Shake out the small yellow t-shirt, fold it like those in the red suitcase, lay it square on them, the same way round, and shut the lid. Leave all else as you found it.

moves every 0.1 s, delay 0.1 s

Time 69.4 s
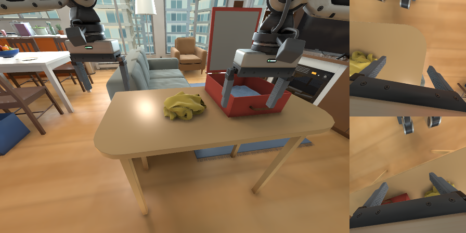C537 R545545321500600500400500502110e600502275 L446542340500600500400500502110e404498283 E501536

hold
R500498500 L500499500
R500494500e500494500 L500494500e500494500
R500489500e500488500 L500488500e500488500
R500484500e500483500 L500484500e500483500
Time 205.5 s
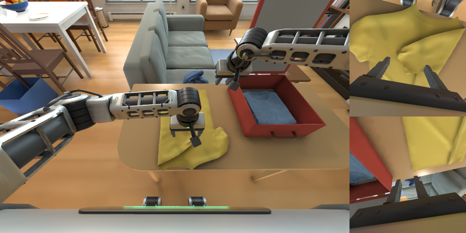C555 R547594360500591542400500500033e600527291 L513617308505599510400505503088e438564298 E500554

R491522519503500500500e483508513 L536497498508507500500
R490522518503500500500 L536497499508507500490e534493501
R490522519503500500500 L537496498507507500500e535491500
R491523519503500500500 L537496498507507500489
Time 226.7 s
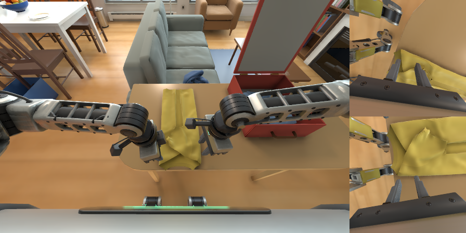C555 R521612290481598499488498599034e602542287 L484614287519598501484502599038e401557288 E500554

R488509486498510506500 L504506493502513495500
R493506491498507504500 L502503496501509497500
L501501499500503499497
R500500500 L500500500
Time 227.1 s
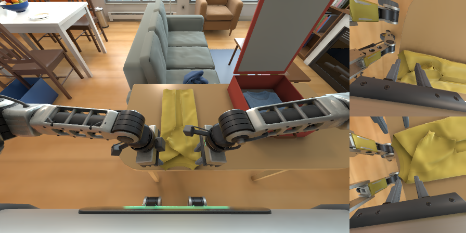C555 R517616285474597500501501600034e602546285 L485616285525597500500500600038e399558286 E500554

hold
hold
hold
R501508500502500500500 L500507499501500500500
R502515500503499500500 L500514498503500500500
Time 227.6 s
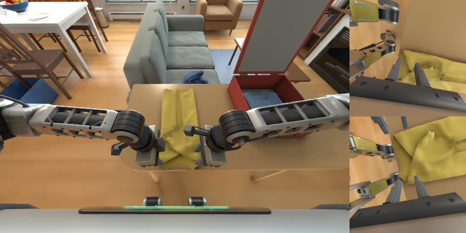C555 R517616285474597500500500600034e602547285 L485616285525597500500500600035e399558286 E500554

R503518499503499500500 L500517498504500500500
R503518500504500500500 L499517498504500499500
R503518500504500499500 L499517497503500499500e499506496
R502516499503500499500 L499516498503500500500
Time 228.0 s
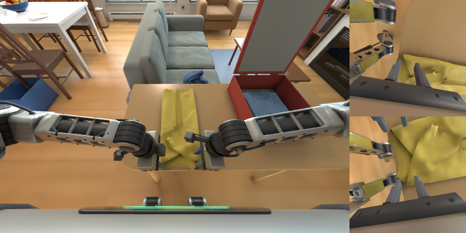C555 R518624285474597505500495600034e602552283 L485624284525597505500495600035e399562284 E500554

R501509500 L500509499502500500500
R500503500
L500500500
hold
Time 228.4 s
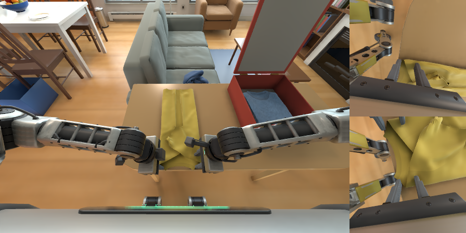C555 R519627285475597507500493600034e602553283 L485627284526596507500493600035e399563283 E500554

hold
R500501500 L500501500
R500502500 L500502500
R499502500 L501503500
R499502500 L501503500
